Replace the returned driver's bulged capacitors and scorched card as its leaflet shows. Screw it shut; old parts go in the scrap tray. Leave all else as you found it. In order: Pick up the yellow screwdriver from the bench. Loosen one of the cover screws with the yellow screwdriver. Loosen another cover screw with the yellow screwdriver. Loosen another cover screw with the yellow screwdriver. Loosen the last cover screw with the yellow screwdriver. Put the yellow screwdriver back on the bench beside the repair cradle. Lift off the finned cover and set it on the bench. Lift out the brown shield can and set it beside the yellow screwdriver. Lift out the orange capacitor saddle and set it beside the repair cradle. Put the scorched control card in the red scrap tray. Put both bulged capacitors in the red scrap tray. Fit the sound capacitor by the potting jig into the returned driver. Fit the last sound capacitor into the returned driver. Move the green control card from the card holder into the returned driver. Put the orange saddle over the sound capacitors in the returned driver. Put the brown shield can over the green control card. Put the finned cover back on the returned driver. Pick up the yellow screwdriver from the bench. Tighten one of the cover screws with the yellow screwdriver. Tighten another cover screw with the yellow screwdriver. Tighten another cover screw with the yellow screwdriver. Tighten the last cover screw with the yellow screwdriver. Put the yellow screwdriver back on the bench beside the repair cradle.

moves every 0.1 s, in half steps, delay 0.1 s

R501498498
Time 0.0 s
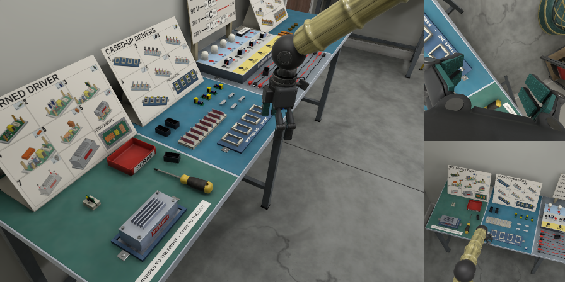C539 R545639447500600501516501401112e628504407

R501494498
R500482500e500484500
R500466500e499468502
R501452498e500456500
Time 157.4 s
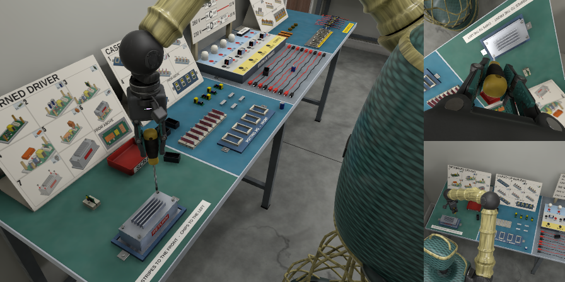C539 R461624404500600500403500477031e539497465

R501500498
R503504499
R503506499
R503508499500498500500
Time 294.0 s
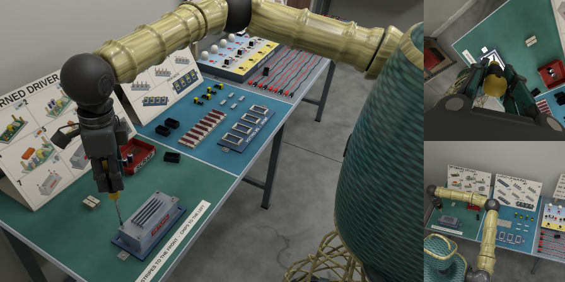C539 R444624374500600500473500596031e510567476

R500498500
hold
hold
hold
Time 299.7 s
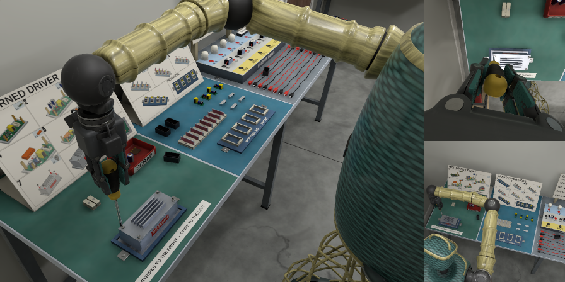C539 R444624374500600500565500576031e510564475

R501500498500398500500e499516502
R500500500499398502500e499512502
R499502502499396502500e499512502
R499500502500422500500
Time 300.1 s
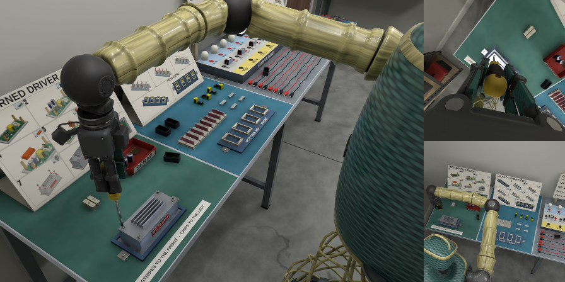C539 R444624374500600500494500600031e510567476

R500498500500464500500
R501498498
hold
hold
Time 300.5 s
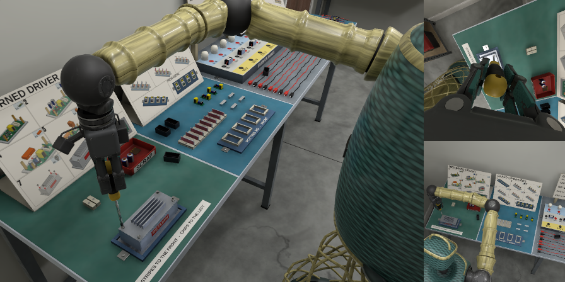C539 R444624374500600500460500592031e510568476

R500500500
R500504500e498506499
R499506502e499512502
R499510502
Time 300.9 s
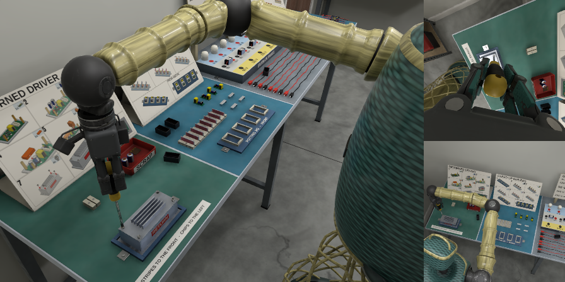C539 R444625374500600500460500592031e510568476

R500508500500526500500
R501506498500568500500e499492497
R501504498501596498500e499494497
R501504498501604498500e499496497
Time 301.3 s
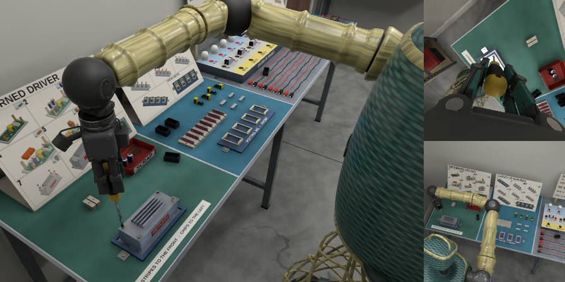C539 R444626374500600500491500600031e510568476

R502504497500604500500
R504504498500604500500e503486502
R502504497500606500500e502492501
R499504497498604499500e502492501
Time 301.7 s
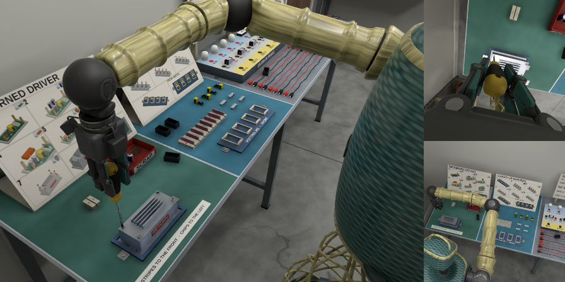C539 R445626374500600500563500578031e510565475

R498504499498606499500e501488498
R499504497500604500500e501490498
R499504497500604500500
R499504497500604500500e502480497
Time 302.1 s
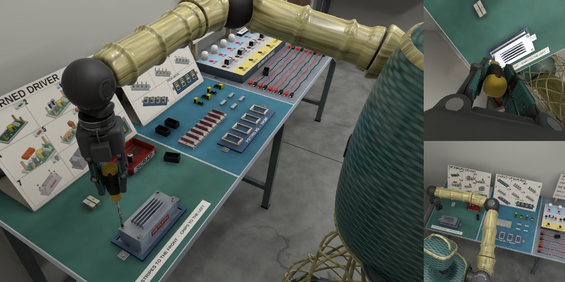C539 R444626374500600500599500512031e510563475

R498504499500606500500e500486496
R498504499500604500500e503486499
R498504499500604500500e502482497
R498504499502604501500e504480498
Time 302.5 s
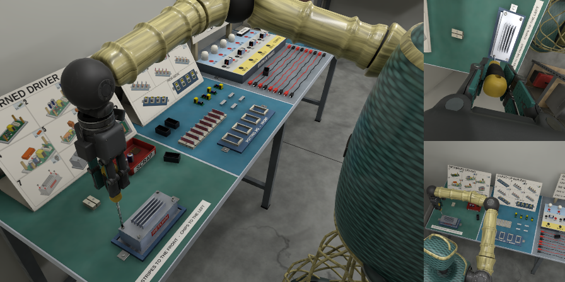C539 R444626373500600500579499438031e510559474

R500504500502604501500
R500504500500606500500e503476495
R500504500500604500500e501482494
R500504500501604498500e503478492
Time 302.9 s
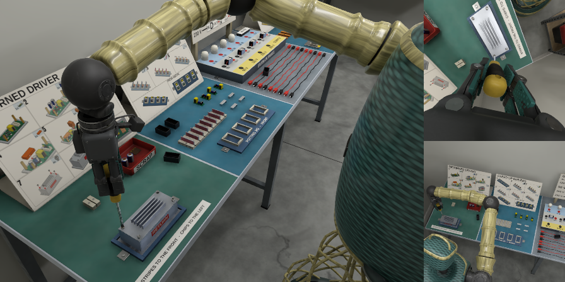C539 R444626374500600500513500401031e511554473

R500504500501604498500e504474490
R500504500501604498500e504474490
R500504500500604500500e504474490
R500504500500604500500e505472492
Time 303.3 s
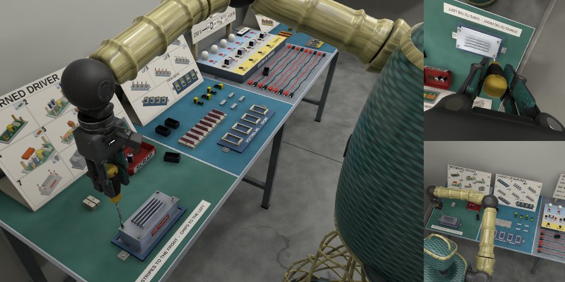C539 R444626374500600500441500420031e512548471

R500504500500606500500e506470490
R500500500500588500500
R500492500500548500500
R500488500500498500500e500496500
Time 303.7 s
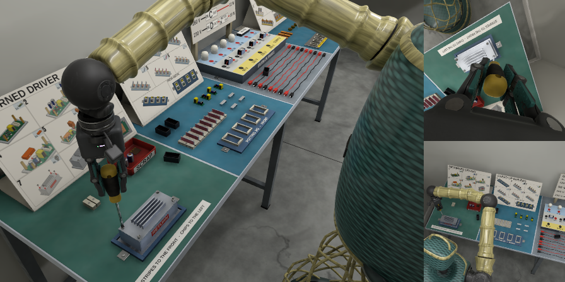C539 R444626374500600500403500475031e513542469

R500490500500444500500e496518507
R500496500500406500500e492532509
R500500500500396500500e494532510
R500500500500396500500e494532510
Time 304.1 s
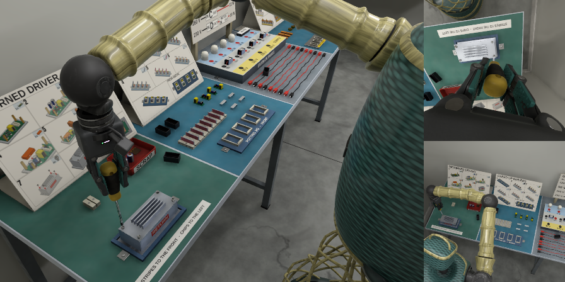C539 R444624374500600500425500434031e513544470

R500500500501396503500e495528508
R500498500499396502500e495528508
R500500500500396500500e496528507
R501500498500398500500e495526504
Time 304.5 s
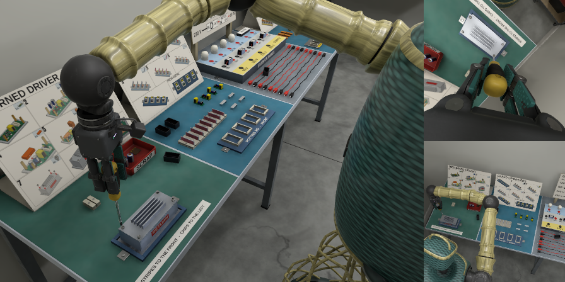C539 R444624374500600500492500400031e512551473

R501500498500398500500e495526504
R501498498500396500500e497522505
R500500500499396502500e497522505
R502502501501396503500e499520506
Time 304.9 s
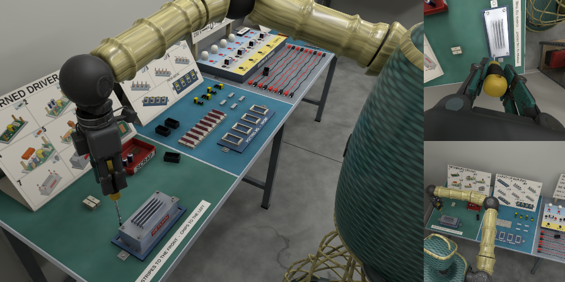C539 R444624373500600500564500423031e511556474

R503500499499396502500e496520502
R501498498500396500500e498520503
R500500500500396500500e498520503
R500500500500398500500e497518501
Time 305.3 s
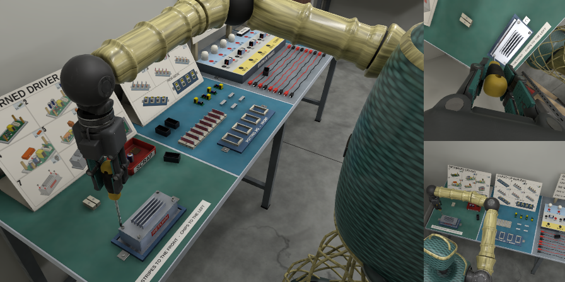C539 R444624374500600500599500490031e510561475

R502498501499398502500e498518503
R502500501501396503500
R502500501502396501500e499514502
R500498500500396500500
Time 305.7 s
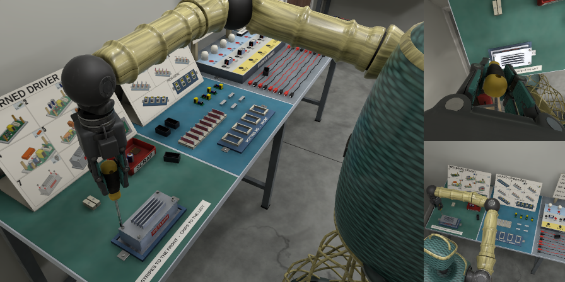C539 R444624374499600500579500562031e510564475

R498502499500396500500e499516502
R500500500500396500500e497520501
R500502500500396500500
R500500500499396502500e499512502
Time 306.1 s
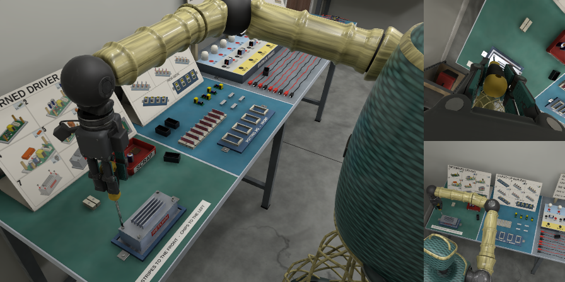C539 R444625374500600500513500599031e510568475

R500498500499406502500
R500500500500444500500e498510499
R500498500500480500500
hold
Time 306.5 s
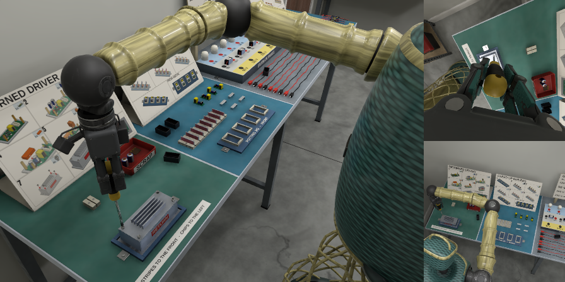C539 R444625374500600500460500592031e509569476

hold
R499504502
R499506502
R499508502
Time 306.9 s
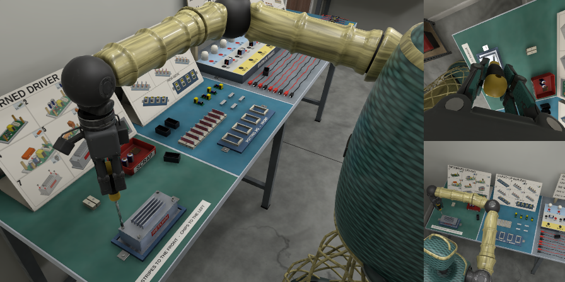C539 R444625374500600500460500592031e509570476

R500508500500506500500
R500508500500542500500e498500496
R501508498501582498500e499496497
R501506498501602498500e499494497
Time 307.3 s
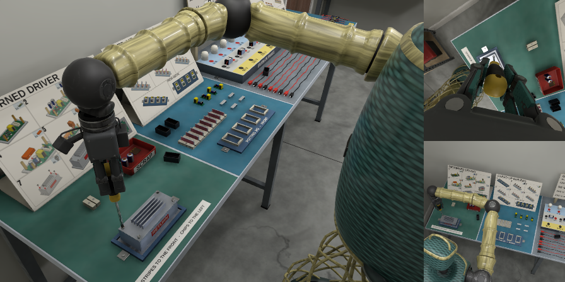C539 R444626374500600500480500598031e509570476

R501506498501604498500e499494497
R501506498500604500500
R501506498500606500500e503486502
R502506497500604500500e502494501
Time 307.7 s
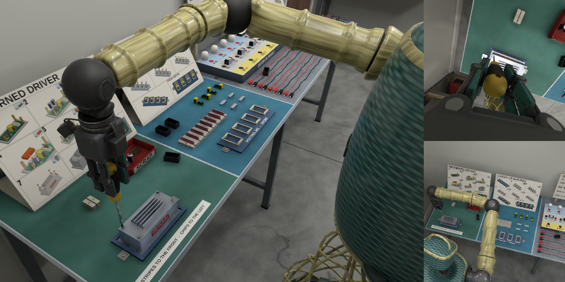C539 R444626374500600500554500584031e510567475

R502506497498606499500e499494497
R499506497498606499500e501488498
R498506499498604499500e499492497
R498506499500604500500e501488498
